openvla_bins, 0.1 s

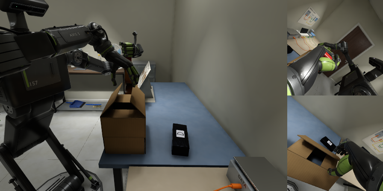R -82 -53 647, 0 93 37, 100 0 0, 66, tips 15 6 124, 21 87 125, 4 87 125, -13 88 122, -27 90 109. L -140 -268 836, -82 20 -54, -57 -20 80, 0, tips 35 -63 103, 20 -36 73, 5 -35 73, -9 -31 71, -21 -29 69. Base. Camera 498, 0 -93 -37

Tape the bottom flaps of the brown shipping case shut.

128 132 129 128 128 128 176 128 128 128 128 128 128 128 128 128 128 128 128 128 128 128 128 134 126 128 128 128 0 128 128 128 128 128 128 128 128 128 128 128 128 128 128 128 128 128 128
